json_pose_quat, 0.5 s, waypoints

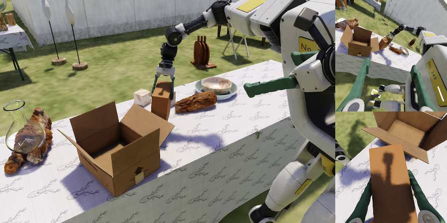R 401 -660 229, 30 40 -87, 89 -45 10, 90. L 360 71 638, -6 -89 -46, -92 -13 36, 124. Camera 750 484 856, -27 -81 -52, -95 32 -1
{"right": {"position": [0.401, -0.660, 0.229], "rotation": [0.092, -0.816, -0.517, -0.242], "gripper": 0.090}, "left": {"position": [0.360, 0.071, 0.638], "rotation": [0.445, 0.702, -0.488, 0.267], "gripper": 0.124}}

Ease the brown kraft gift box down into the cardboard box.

{"right": {"position": [0.375, -0.655, 0.337], "rotation": [-0.064, -0.832, -0.460, -0.305], "gripper": 0.082}, "left": {"position": [0.359, 0.071, 0.638], "rotation": [0.444, 0.702, -0.488, 0.268]}}
